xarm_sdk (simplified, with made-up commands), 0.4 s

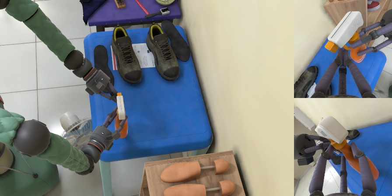R 557 -357 896, 86 51 -4, 50 -86 -10, 48. L 585 -321 916, 41 -78 -48, -88 -47 0, 2. Camera 255 -935 2207, 29 39 -87, 86 -50 6
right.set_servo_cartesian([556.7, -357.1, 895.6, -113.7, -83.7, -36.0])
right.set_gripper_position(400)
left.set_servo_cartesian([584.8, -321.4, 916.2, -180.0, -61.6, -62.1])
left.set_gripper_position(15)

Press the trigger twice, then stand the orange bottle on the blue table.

right.set_servo_cartesian([559.0, -350.3, 895.1, -116.8, -83.8, -32.1])
right.set_gripper_position(303)
left.set_servo_cartesian([593.5, -283.3, 918.3, -180.2, -61.8, -62.5])
left.set_gripper_position(1)
